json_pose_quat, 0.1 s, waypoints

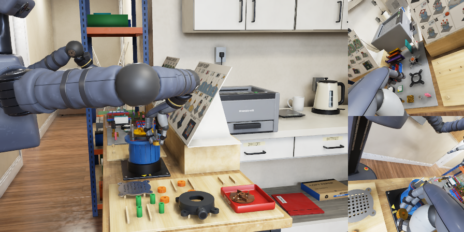R 454 -216 151, -1 4 -100, -36 93 4, 18, tips 15 29 124, 23 62 125, 6 62 125, -10 42 56, -22 42 51. L 471 304 240, 0 0 -100, -100 0 0, 96, tips 15 12 123, 21 -106 124, 4 -106 125, -13 -107 122, -28 -104 102. Base. Camera -62 -1149 446, 52 83 -20, 85 -53 -1
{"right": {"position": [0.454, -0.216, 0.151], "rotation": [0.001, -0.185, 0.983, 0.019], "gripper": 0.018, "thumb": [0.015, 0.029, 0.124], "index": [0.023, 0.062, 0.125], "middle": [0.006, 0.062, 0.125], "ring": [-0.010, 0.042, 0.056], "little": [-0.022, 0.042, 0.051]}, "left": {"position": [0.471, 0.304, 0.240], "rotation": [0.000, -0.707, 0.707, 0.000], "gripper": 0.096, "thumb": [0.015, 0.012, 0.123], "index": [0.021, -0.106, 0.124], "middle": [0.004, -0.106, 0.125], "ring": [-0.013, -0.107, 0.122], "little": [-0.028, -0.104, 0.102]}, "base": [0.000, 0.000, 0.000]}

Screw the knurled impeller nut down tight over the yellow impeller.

{"right": {"position": [0.457, -0.196, 0.197], "rotation": [-0.008, -0.409, 0.912, 0.019], "gripper": 0.004, "thumb": [0.016, 0.042, 0.121], "index": [0.023, 0.057, 0.123], "middle": [0.006, 0.056, 0.123], "ring": [-0.011, 0.043, 0.056], "little": [-0.021, 0.042, 0.051]}, "left": {"position": [0.472, 0.304, 0.239]}, "base": [0.000, 0.000, -0.001]}
